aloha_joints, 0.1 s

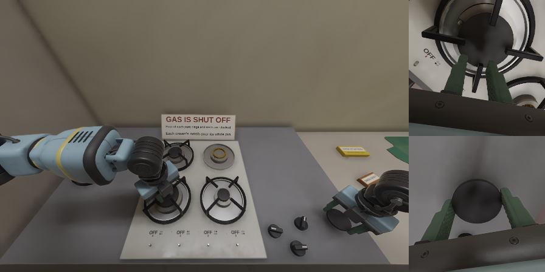R joints 85 92 -89 125 -104 69 -82, 311 -444 40, 0 0 -100, -89 -46 0, 64. L joints 105 38 -97 125 79 -83 132, 369 130 91, 1 0 -100, 70 -71 1, 27. Torso joints 453. Base. Head 0 44. Camera 167 -2 553, 73 0 -69, 0 -100 0
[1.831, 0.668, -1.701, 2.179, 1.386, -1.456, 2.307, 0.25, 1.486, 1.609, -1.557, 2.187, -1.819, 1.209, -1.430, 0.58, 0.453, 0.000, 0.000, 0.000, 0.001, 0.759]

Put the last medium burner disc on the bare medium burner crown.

[1.847, 0.827, -1.686, 2.172, 1.414, -1.454, 2.102, 0.25, 1.518, 1.440, -1.492, 2.179, -1.812, 1.328, -1.288, 0.45, 0.453, 0.000, 0.000, 0.000, 0.001, 0.759]
